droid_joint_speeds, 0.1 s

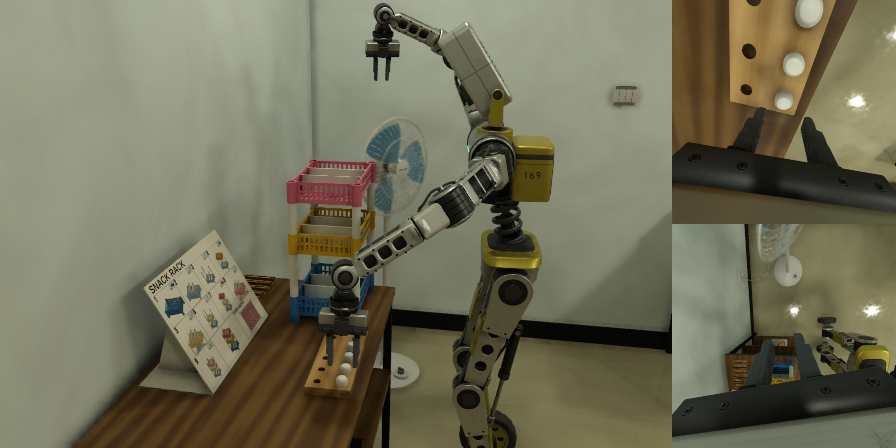R joints 160 28 -139 63 -50 115 -87, 409 -317 642, 4 -20 -98, -98 -19 0, 27. L joints 78 72 -114 59 -83 56 -100, 390 619 83, 0 15 -99, -100 -2 0, 48. Torso joints 473. Base. Camera 168 1943 867, 17 -93 -32, -98 -17 -1

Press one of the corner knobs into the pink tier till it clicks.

[0.00, 0.00, 0.00, -0.01, 0.00, 0.00, 0.00, 0.75, -0.17, -0.13, 0.01, -0.16, 0.10, -0.12, -0.04, 0.57, 0.000, 0.000, 0.000, 0.00]
